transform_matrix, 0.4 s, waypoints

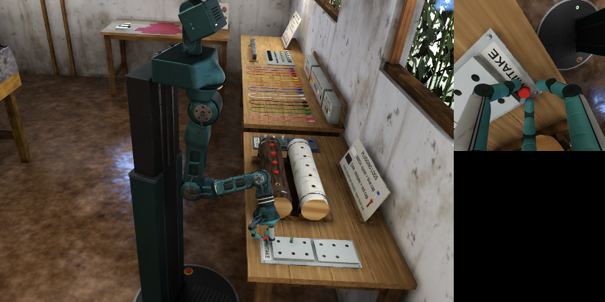R 334 0 25, 0 0 -100, -68 73 0, 32, tips 0 -25 152, 20 11 151, -22 13 152. Base. Camera 533 -1090 1063, -27 81 -51, 94 35 5
matrix: -0.731 -0.682 0.001 0.334 -0.682 0.731 0.001 0.000 -0.001 0.000 -1.000 0.025; gripper: 0.032; thumb: 0.000 -0.025 0.152; index: 0.020 0.011 0.151; middle: -0.022 0.013 0.152
base: 0.000 0.000 0.000

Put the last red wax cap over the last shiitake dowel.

matrix: -0.731 -0.682 0.000 0.343 -0.682 0.731 0.001 0.002 -0.001 0.000 -1.000 0.025; gripper: 0.034; index: 0.022 0.013 0.152
